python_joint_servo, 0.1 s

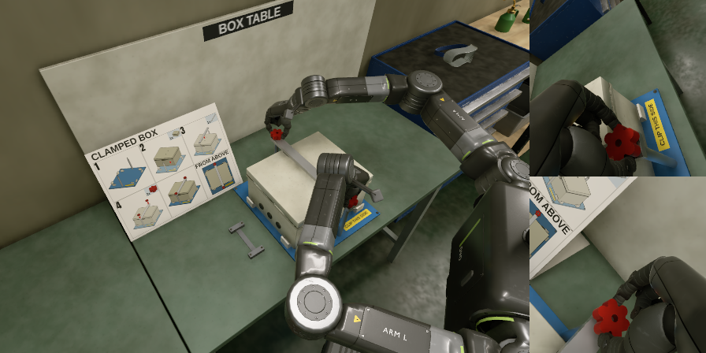R joints 103 45 -98 77 -109 66 -132, 636 -316 197, 0 -1 -100, 98 -21 0, 17, tips 16 25 124, 17 71 126, 7 44 71, -10 40 63, -21 39 57. L joints 93 8 -81 92 108 -65 -28, 346 -143 196, 0 -1 -100, 35 94 -1, 19, tips 14 -24 124, 14 -71 126, 6 -45 63, -10 -43 56, -22 -42 51. Torso joints 304. Base. Camera 339 487 943, 26 -61 -75, -92 -40 1
right.servo_j([1.805, 0.793, -1.715, 1.338, -1.908, 1.145, -2.302])
right.gripper.move(0.017)
right.move_thumb(0.016, 0.025, 0.124)
right.move_index(0.017, 0.071, 0.126)
right.move_middle(0.007, 0.044, 0.071)
right.move_ring(-0.010, 0.040, 0.063)
right.move_little(-0.021, 0.039, 0.057)
left.servo_j([1.620, 0.138, -1.413, 1.609, 1.889, -1.141, -0.491])
left.gripper.move(0.019)
left.move_thumb(0.014, -0.024, 0.124)
left.move_index(0.014, -0.071, 0.126)
left.move_middle(0.006, -0.045, 0.063)
left.move_ring(-0.010, -0.043, 0.056)
left.move_little(-0.022, -0.042, 0.051)
torso.move(0.304)
base.move(0.000, 0.000, 0.000)

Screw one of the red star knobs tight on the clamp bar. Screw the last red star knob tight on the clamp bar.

right.servo_j([1.840, 0.733, -1.770, 1.325, -1.961, 1.255, -2.031])
right.gripper.move(0.002)
right.move_thumb(0.018, 0.055, 0.114)
right.move_index(0.020, 0.040, 0.114)
right.move_middle(0.007, 0.044, 0.068)
right.move_ring(-0.010, 0.040, 0.060)
right.move_little(-0.020, 0.039, 0.055)
left.servo_j([1.623, 0.138, -1.408, 1.602, 1.895, -1.151, -0.505])
left.gripper.move(0.004)
left.move_thumb(0.011, -0.053, 0.114)
left.move_index(0.020, -0.037, 0.113)
left.move_little(-0.021, -0.042, 0.051)
torso.move(0.303)
